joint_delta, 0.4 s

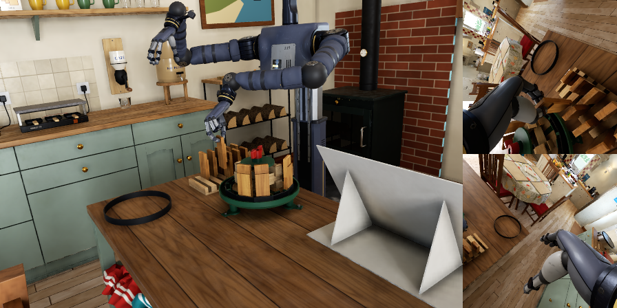R joints 80 56 -42 108 -111 103 -142, 531 -304 494, 0 0 -100, 100 0 0, 96, tips 15 -12 123, 21 106 124, 4 106 125, -13 107 122, -28 104 102. L joints 74 14 -88 91 39 -80 51, 569 -11 202, 4 28 -96, -91 40 8, 7, tips 15 -35 124, 23 -58 125, 7 -57 125, -9 -40 60, -21 -39 54. Torso joints 789. Base. Camera 1549 895 560, -72 -63 -30, -64 77 -7

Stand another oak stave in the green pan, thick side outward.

R501500500500500501500500t500500500 L584599551573648557281493t501486495i499508497m499507497r500500497l500499498 B500500500
